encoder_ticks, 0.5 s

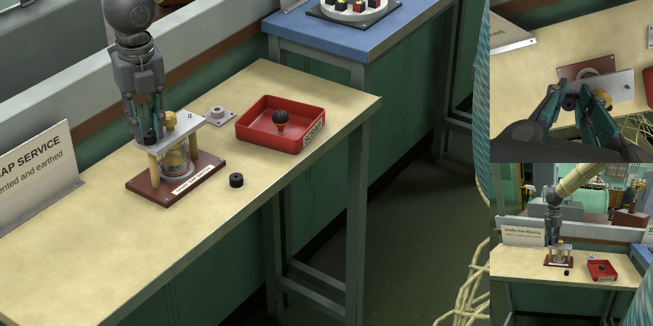R joints 124 -5 39 89 139 48 101, 743 149 135, 1 0 -100, -70 -72 -1, 24. Torso joints 678. Base. Camera 11 1174 918, 38 -72 -58, -90 -43 -6
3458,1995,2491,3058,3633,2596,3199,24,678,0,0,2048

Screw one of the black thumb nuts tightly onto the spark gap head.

3405,2038,2573,3041,3520,2659,2795,39,678,0,0,2048
